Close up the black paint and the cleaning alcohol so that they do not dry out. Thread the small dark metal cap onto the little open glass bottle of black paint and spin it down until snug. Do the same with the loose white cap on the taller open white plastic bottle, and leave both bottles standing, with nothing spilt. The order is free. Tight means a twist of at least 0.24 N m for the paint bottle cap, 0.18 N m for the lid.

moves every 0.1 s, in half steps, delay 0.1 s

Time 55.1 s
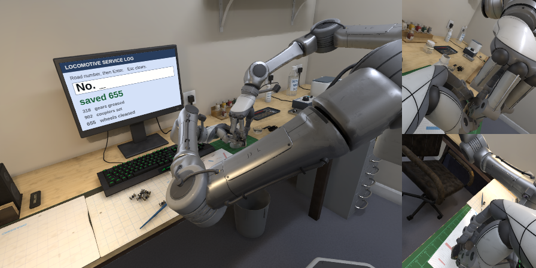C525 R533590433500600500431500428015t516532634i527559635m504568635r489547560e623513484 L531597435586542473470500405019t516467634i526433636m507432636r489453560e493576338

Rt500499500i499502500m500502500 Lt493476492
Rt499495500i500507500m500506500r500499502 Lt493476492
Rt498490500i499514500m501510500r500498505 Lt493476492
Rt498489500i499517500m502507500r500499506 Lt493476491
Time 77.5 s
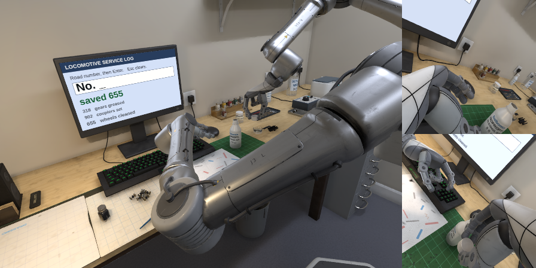C525 R546580460501600500413501549020t515531634i525567635m507568636r489546560e630475476 L503594454582542540544500410049t513482634i526417635m507416635r490457572e490572325

R466488564500468503500t499512497 L559520541e509516539
R476490547499478504500t499512497 L542512528
R487496525498488503500t499512497 L522506514
Rt499513497 L511502505
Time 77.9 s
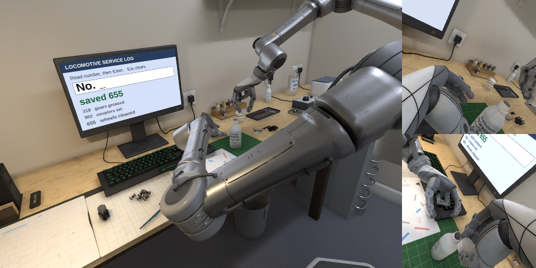C525 R538578472500600500404500529020t515531634i525567635m507568636r489546560e634480481 L514598462582542540544500410049t513482634i526417635m507416635r490457572e492575331

R502500501t499513497
Rt499513497
Rt499513497
Rt499513496 Lt500502501i500497501m500499500
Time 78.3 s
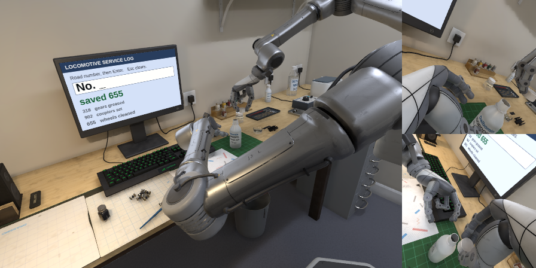C525 R538578473500600500404500529020t515531634i525567635m507568636r489546560e634481481 L514598462581542540544500410049t513482634i526417635m507416635r490457572e492575331

Rt499513496 Lt498509502i500489502m500494501r500502508
Rt499513496 Lt497518501i499481501m500484501r498495533
Rt499512497 Lt497522499i499481500m500477501r497470555
Rt498512497 Lt497519497i499483498m500478499r501440549
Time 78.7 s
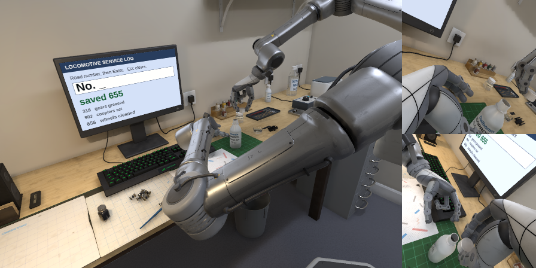C525 R538578473500600500404500529020t515531634i525567635m507568636r489546560e634481481 L514598462581542540544500410067t512491636i526405637m507410636r488459583e492575331

Rt498512497 Li500490498r503442526
Rt498513497 Lm500494499r500464505
Rt498513497 Lr500484499
Rt498513497 Lt500498501m500501500r499497499
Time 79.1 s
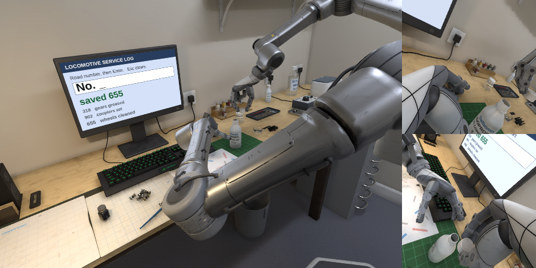C525 R538578473500600500404500529020t515531634i525567635m507567636r489546560e634481481 L514598462581542540544500410104t509510633i525388635m507388635r490395632e492575331

Rt498513497 L507500500t501493501i500503500m500504500r499504499
Rt498513496 L514504505t502489501i500507500m500508500r499509500
R504498498t498513496 L526514512t502488500i500509500m500510500r500510500
Rt498513496 L537522517t502490500i500510500m500511500r500505500
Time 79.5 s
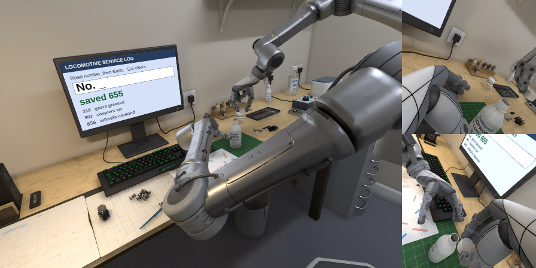C525 R538578473500600500404500529020t515531634i525567635m507567636r489546560e634481481 L515599463581542540544500410095t510503634i525392636m507392635r489398631e492576331

Rt498512497m500493497 L542526521t501497500i500505500m500510500r500504500
Rt498512497 L543526522t501497500i500505500m500505500
Rt498512497 L542524521i500501500m500499500
Rt498513496 L540520517t500493500i500503500m500499500
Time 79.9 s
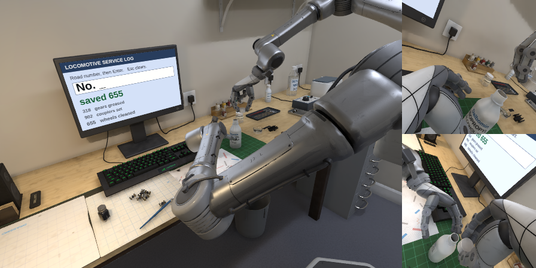C525 R538578473500600500404500529020t515531634i525567635m507567635r489546560e634480481 L524605468581542540544500410075t511494634i525402635m507404635r489404631e497582336

Rt497513496m499494497 L531514512t500499500m500502500
Rt497513496 L521506508t500498500m500502500
Rt497513497i500495499 L512502504t500502500i500502500m500502500
Rt497512497
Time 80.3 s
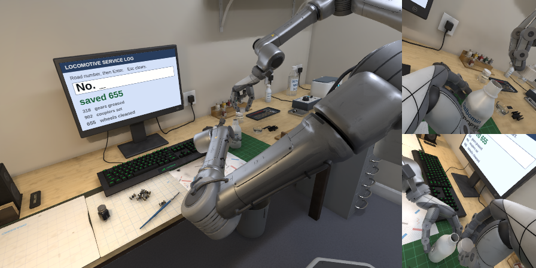C525 R538578473500600500404500529020t515531634i525567635m506567635r489546560e634480481 L529608470581542540544500410071t512491634i525404635m507405635r489404631e500585339

Rt497512497
Rt497512497
Rt497512497 Li500501500
Rt497512497 Lt501496500i500504500m500504500r500504500
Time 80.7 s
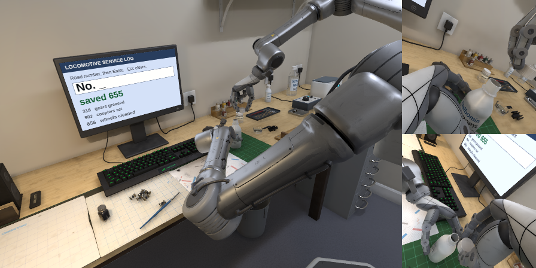C525 R538578473500600500404500529020t515531634i526567636m506567635r489546560e634480481 L529608471581542540544500410071t512492634i525405635m507405635r489404631e500586339

Rt497513497 Li500505500m500505500r500505500
Rt497513497 Lt501496500i500505500m500505500r500505500
Rt497512497 Lt501496500i500505500m500505500r500505500
Rt497512496 Lt501496500i500505500m500505500r500505500
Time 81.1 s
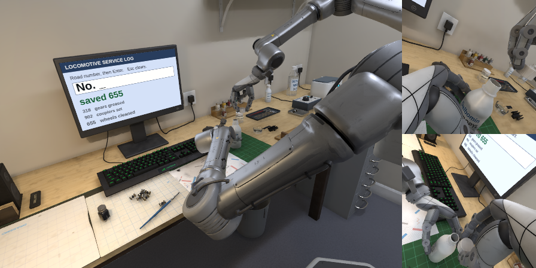C525 R538578473500600500404500529020t515531634i526567636m506567635r489546560e634480481 L529608471581542540544500410062t512488634i525411635m507410635r489410631e500586339

Rt496512496 Lt501496500i500505500m500505500r500505500
Rt496512496 Lt501496500i500505500m500505500r500505500
Rt496512497 Lt501496500i500505500m500505500r500505500
Rt496512497 Lt501496500i500505500m500505500r500505500
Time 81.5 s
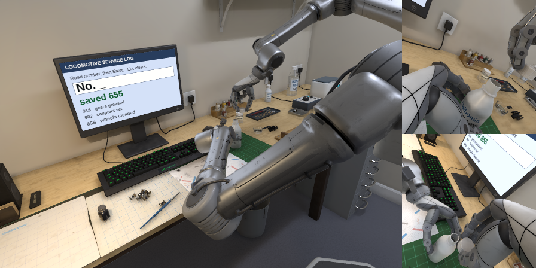C525 R538578473500600500404500529020t515531634i526567636m506567635r489546560e634480481 L529608470581542540544500410052t513484634i525416635m507416636r489415632e500586339

Rt496512497 Lt500501500i500505500m500505500r500505500
Rt496513497 Lt500497500i500501500m500501500r500505500
Rt496513496m500494498 Lt501483498i499507499m500504499r500504500
Rt496512496 Lt503469493i499513497m500506497
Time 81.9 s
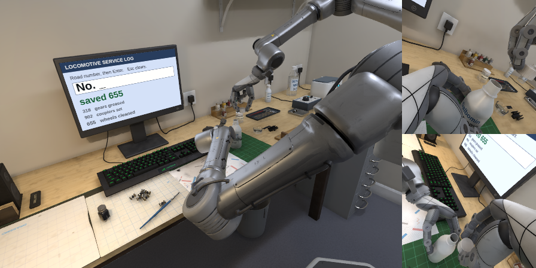C525 R538578473500600500404500529020t515531634i526567636m506567635r489546560e634480481 L529608471581542540544500410048t513484634i525420636m507419636r489422632e500585339

Rt496512496 Lt503464491i499518496m500510497r500506499
Rt496512497 Lt503467491
Rt496512497 Lt503466490i498521495m500513497r500507498
Rt496512497 Lt503465490i498520495
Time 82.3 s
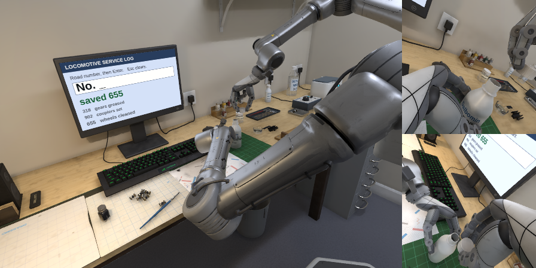C525 R538578473500600500404500529020t515531634i526567636m506568635r489546560e634480481 L529608470581542540544500410045t513481634i525421635m507419635r489423632e500586339

Rt496512497 Lt503465490
Rt496512497 Lt503465490
Rt495512497 L503494500t503464490m499511497r500505499
Rt495512497 L503490500t503464490
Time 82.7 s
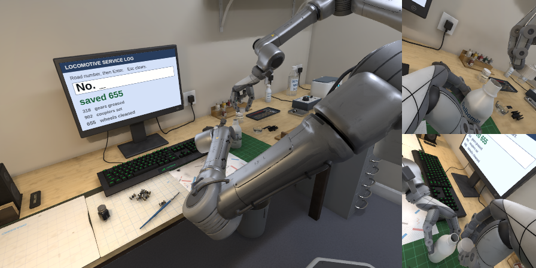C525 R538578473500600500404500529020t515531634i526567636m506568635r489546560e634480481 L529608471581542540544500410045t513481634i525421635m507420635r489423631e500586339

Rt495512497 L505484496t503464490
Rt495512497 L509480491t503464490
Rt495512497 L515482486t503464490
Rt495512496 L524488480t503464489
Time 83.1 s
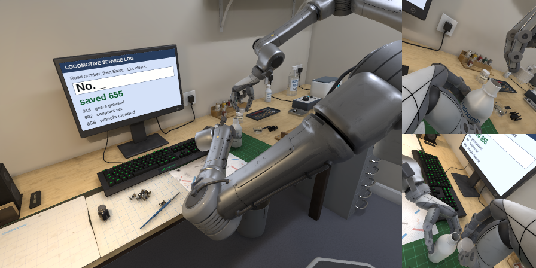C525 R538578473500600500404500529020t515531634i526567636m506568635r489546560e634480481 L530606470581542540544500410045t513481634i525421635m506420635r489423631e500585338

Rt495512496 L528492478t503464489
Rt495512496 L529494477t503464490
Rt495512497 L524496480t503465490
Rt495512497 L517496487t503465490
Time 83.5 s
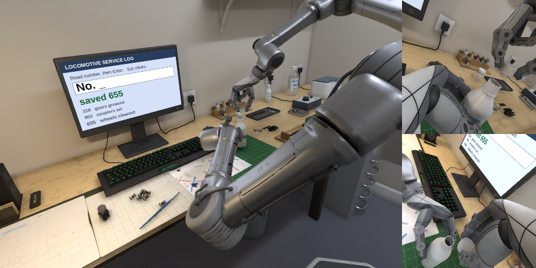C525 R538578473500600500404500529020t515531634i526567636m506568635r489546560e634480481 L535604465581542540544500410045t513481634i525421635m506420635r489423631e503589333

Rt495512497 L509498494t503464490
Rt495512497 Lt503464490
Rt495512497 Lt503464490
Rt495512497 Lt503465489
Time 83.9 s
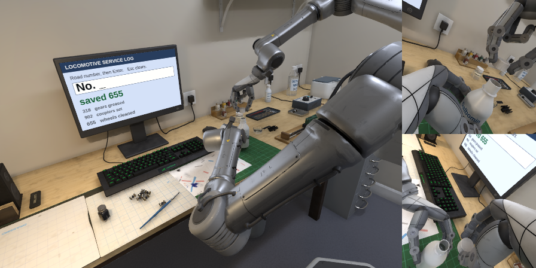C525 R538578473500600500404500529020t515531634i526567636m506568635r489546560e634481481 L537604464581542540544500410045t513481634i525421635m506420635r489423631e503590332

Rt495512497 Lt503465489
R503500492t495512497 Lt502465490
R502502484t495512496 Lt502465490
R500504473t495512496e479490487 Lt502465490
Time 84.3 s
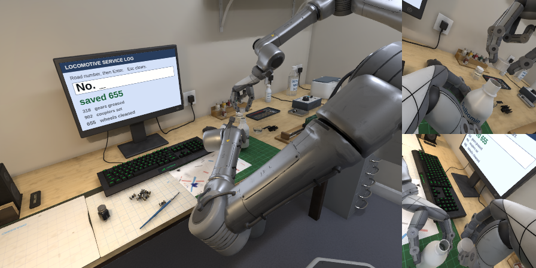C525 R538579472500600500404500529020t515531634i526567636m506568635r489546560e633480481 L537604464581542540544500410045t513481634i525421635m506420635r489423631e503589332

R502504464t495512496e473488483 Lt502465490
R502504464t495512497 Lt502465490
R501504471t495512497 Lt502465490
R502502484t495512497 Lt502465490
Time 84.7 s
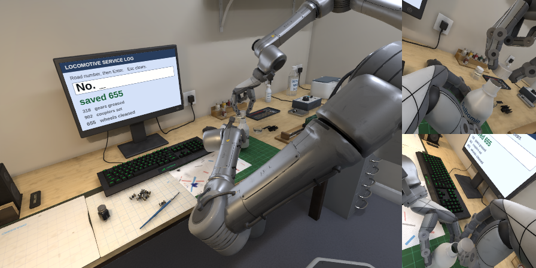C525 R538580465500600500404500529020t515531634i526567636m506568635r489546560e629477477 L537604464581542540544500410045t513481634i525421635m506420635r489423631e503589332

R502504494t495512497m500494498 Lt502465490
R504508498t495512497 Lt502465490
R504510498t495512497 Lt502465490
R504510498t495512497 Lt502465490
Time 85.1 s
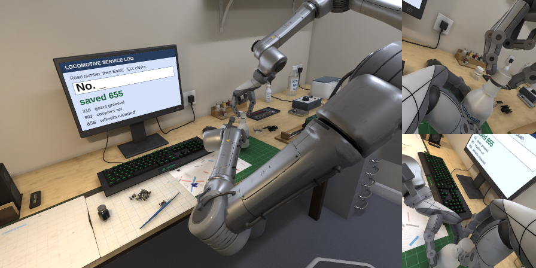C525 R538581464500600500404500529020t515531634i526567636m507568635r489546560e628478477 L537604464581542540544500410045t513481634i525421635m506420635r489423631e503589332

R503510500t495512497 Lt502465490
R503512500t495512497 Lt502465490
R504512498t495512497 Lt502465490
R504508498t495512497 Lt502465490
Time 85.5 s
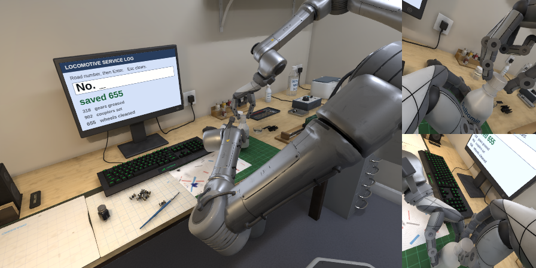C525 R538584464500600500404500529020t515531634i526567636m507568635r489546560e627479478 L537604464581542540544500410045t513481634i525421635m506420635r489423631e503589332

Rt495512496 Lt502465490
Rt495512496 Lt502465490
Rt495512496 Lt502465490
Rt495513497i498494498 Lt502465490
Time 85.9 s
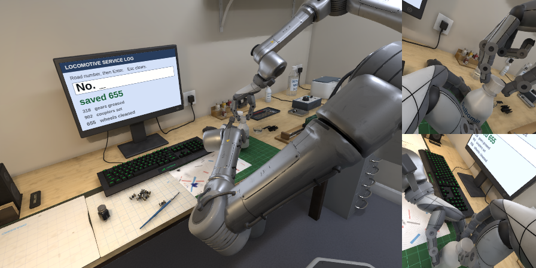C525 R538585464500600500404500529020t515531634i526567636m507568635r489546560e627480478 L537604464581542540544500410045t513481634i525421635m506420635r489423631e503589332

R504500498500510500500t496523492i498489496m500489495r500500501 Lt501465490
R504500498501526498500t498532488i497484494m499485493 Lt501465490
R501500498501546498500t498533487m499485493 Lt501464490
R501500498500562500500t498532487m499485493 L501496498t501464490
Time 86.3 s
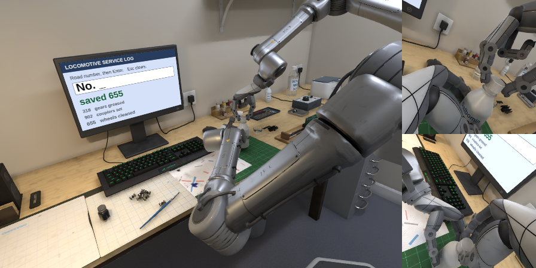C525 R538585464500600500409500540018t516532634i526566635m507567635r489546561e624479476 L537604464581542540544500410045t513481634i525421635m506420635r489423631e503589332

R501502498502576501500t498532487r500500499e446500465 Lt501465490
R503500500503586500500t498532487 Lt501465490
R503500500501590498500t498532487 Lt501465490
R503500500501592498500t498532487 Lt501465490
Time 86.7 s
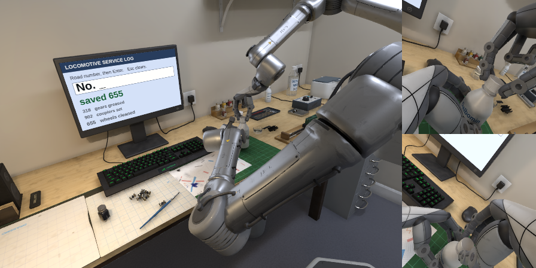C525 R538585464499600500437500578018t516532634i526566635m507567635r489546560e616479470 L537604464581542540544500410045t513481634i525421635m506420635r488423631e503590332

R503502500501592498500t498532487 Lt501465490
R503500500501592498500t498532487e439532461 Lt501465490
R503500500501592498500t498532487 Lt501465490
R504500498501592498500t498532487 Lt501465490
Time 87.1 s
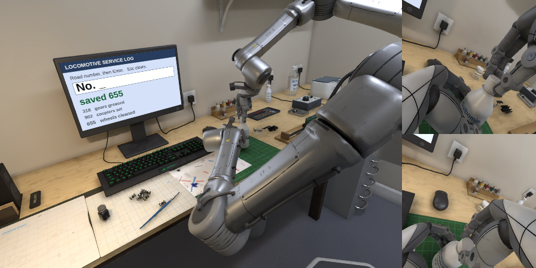C525 R538585465499600500507500600018t516532634i526566635m507567635r489546560e602485461 L536604464581542540544500410045t513481634i525421635m506420635r488423631e503589332

R504502498500592500500t498532487 Lt501465490
R503502500500592500500t498532487 Lt501465490
R503502500498590499500t497532487 Lt501465490
R504502498498592499500t497532487 Lt501465490
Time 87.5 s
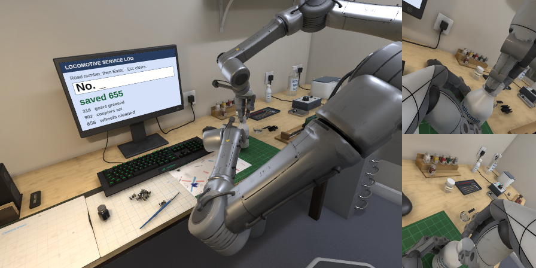C525 R538585465500600500567500574018t516532634i526566635m507567635r489546560e595496457 L536604464581542540544500410045t513481634i525421635m506420635r488423631e503589332

R504502498500592500500t497532487 Lt500465490
R504502498500592500500t497532487 Lt500465490
R504500498499590502500t497532487 Lt500465490
R506500499499592502500t497532487 Lt500465490
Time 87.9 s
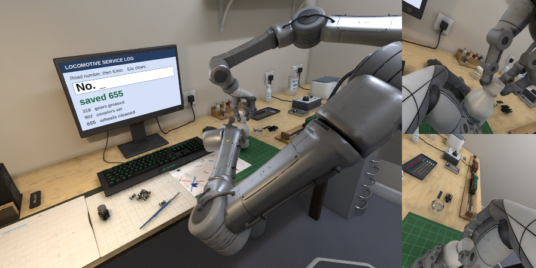C525 R538586464500600501599500517018t516532634i526566635m507567635r489546560e592508457 L536604464581542540544500410045t513481634i525421635m506420635r488423631e503589332

R506502499499592502500t497532487 Lt500465490
R504502498499592502500t497532487 Lt500464490
R504502498499592502500t497532487 Lt500464490m500511498
R504502498499592502500t497532487 Lt500465490
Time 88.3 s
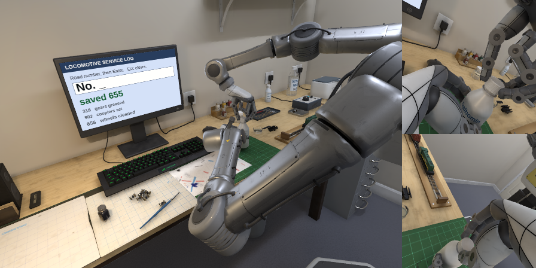C525 R538586464500600501588500453018t516532634i526566635m507567635r489546560e595518461 L536604464581542540544500410045t513481634i525421635m506420635r488423631e503589332

R504500501499592502500t497532487m499485494 Lt500464490
R506500499499592502500t497532487e559504558 Lt500464490
R506500499499586502500t497532487 Lt500464490
R506500499498576503500t497532487 Lt500464490m500511497
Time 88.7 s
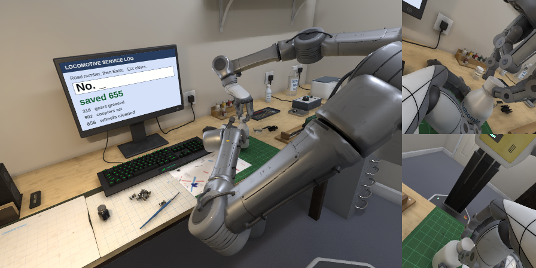C525 R538586464501600501541501409018t516532634i526566635m507567635r489546560e606518473 L537604464581542540544501410045t513481634i525421635m506420636r488423631e503589332

R503500500498564503500t497532487 Lt500464490
R503500500498554503500t497532487 Lt500464490
R503500500498548503500t496532487 Lt500464490
R503500500499544502500t496532487 Lt500464490
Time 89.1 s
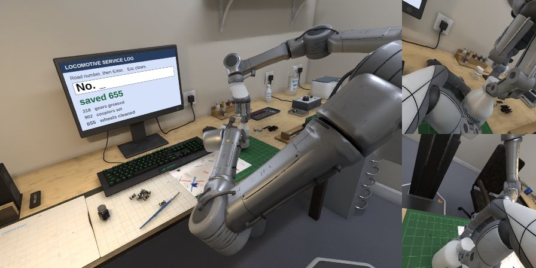C525 R538586464501600501503501400018t516532634i526566635m507567635r489546560e615517479 L537604464581542540544501410045t513481634i525421635m507420636r489423631e503589332

R503500500499540502500t496532487 Lt500464490
R503500500499536502500t496532487 Lt500464490
R504500501499534502500t496532487m499484493 Lt500464490
R503500500500532503500t496532487 Lt500464490
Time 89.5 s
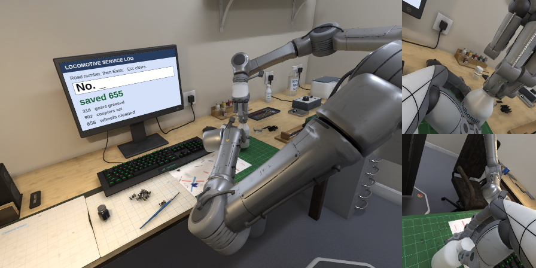C525 R538586464501600500475500403018t516532634i526566635m507567635r489546560e623516484 L537604464582542540543501410045t513481634i525421635m507420636r489423631e503589332

R503500500500528503500t496532487 Lt500464490
R504500501500526500500t496532487 Lt500464490
R503500500500526500500t496532487 Lt500464490
R503500500499524502500t496532487 Lt500464490
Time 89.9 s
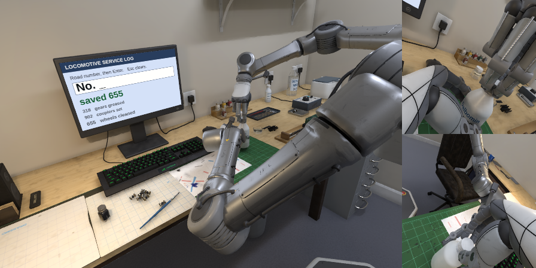C525 R538586464500600500456500410018t516532634i526566635m507567635r489546560e628515487 L537604464582542539543501410045t513481634i525421635m507420636r489423631e503589332

R503500500499516502500t496532487 Lt499464490
Rt496532487i497486495 Lt499464490
Rt496532487 Lt499464490
Rt496532487 Lt499464490
